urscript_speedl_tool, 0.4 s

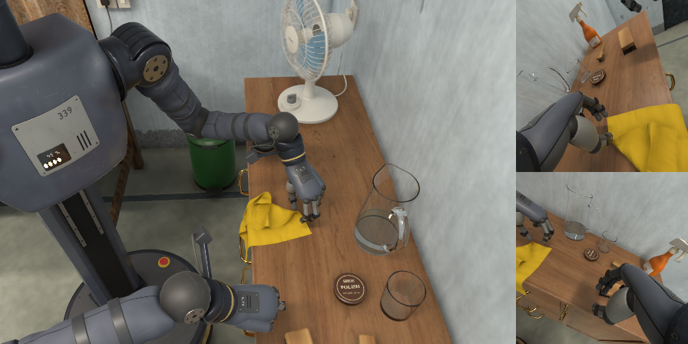R -3 727 324, -1 97 26, 100 0 4, 24, tips 15 27 124, 24 67 125, 6 67 125, -10 40 66, -21 39 59. L 107 798 601, 1 100 -2, -56 2 83, 29, tips 15 -25 124, 24 -69 126, 6 -69 125, -10 -40 66, -22 -39 59. Camera 859, 0 74 68, 100 0 0

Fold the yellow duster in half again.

speedl(in_tool([0.000, 0.000, 0.000, 0.00, 0.00, 0.00]), a=5) # right
rq_move(190) # right
set_thumb([0.000, 0.000, 0.000]) # right
set_index([0.000, 0.000, 0.000]) # right
set_middle([0.000, 0.000, 0.000]) # right
set_ring([0.000, 0.000, 0.000]) # right
set_little([0.000, 0.000, 0.000]) # right
speedl(in_tool([0.012, -0.012, 0.050, -0.01, -0.01, -0.48]), a=5) # left
rq_move(176) # left
set_thumb([0.000, 0.000, 0.000]) # left
set_index([0.000, 0.000, 0.000]) # left
set_middle([0.000, 0.000, 0.000]) # left
set_ring([0.000, 0.000, 0.000]) # left
set_little([0.000, 0.000, 0.000]) # left
